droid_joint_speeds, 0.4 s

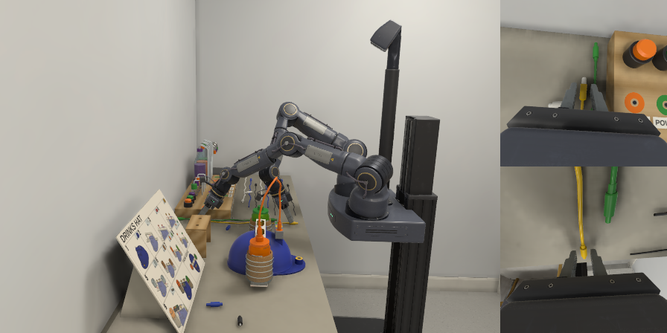R joints 0 60 20 104 -34 57 47, 336 -69 28, -44 -1 -90, 3 -100 0, 26. L joints -33 89 -33 43 -7 30 39, 728 -58 30, 57 2 -82, 3 -100 0, 26. Torso joints 529. Base. Camera 436 1700 648, 4 -98 -22, -100 -5 2

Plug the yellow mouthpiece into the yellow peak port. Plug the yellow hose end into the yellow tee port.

[-0.01, 0.05, -0.03, 0.02, -0.03, -0.07, 0.02, 0.76, 0.02, 0.06, -0.01, -0.03, 0.00, -0.02, 0.02, 0.76, 0.000, 0.000, 0.000, 0.000]
